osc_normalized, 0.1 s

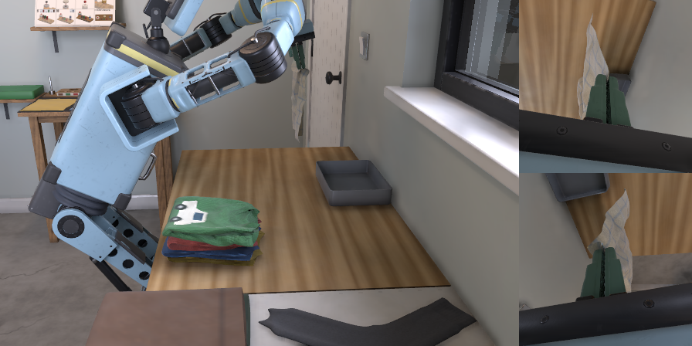R 544 -108 362, 26 9 -96, -95 20 -24, 2. L 590 113 364, 19 -19 -96, 95 -21 23, 2. Base. Camera 38 -1569 602, 23 90 -36, 97 -25 0

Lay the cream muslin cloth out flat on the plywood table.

[-0.021, -0.063, -0.008, -0.010, -0.017, -0.005, 0.92, -0.015, -0.055, -0.010, 0.002, -0.018, 0.006, 0.97, 0.000, 0.000, 0.000]
